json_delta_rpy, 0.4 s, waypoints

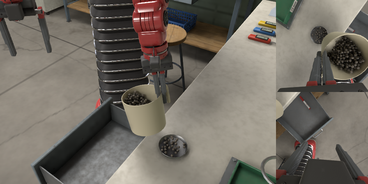R 645 -322 498, 0 0 -100, 0 -100 0, 80. L 743 21 350, 21 13 -97, -11 -98 -15, 3. Camera 1273 -143 840, -75 13 -64, 18 98 0

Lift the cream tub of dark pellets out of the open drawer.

{"right": {"position": {"x": -0.2, "y": 0.2, "z": 0.2}, "rotation": {"roll": 0.0, "pitch": -0.1, "yaw": -0.1}}, "left": {"position": {"x": -15.4, "y": -15.7, "z": -5.2}, "rotation": {"roll": -2.9, "pitch": 3.6, "yaw": -0.1}, "grip": 0.00}}
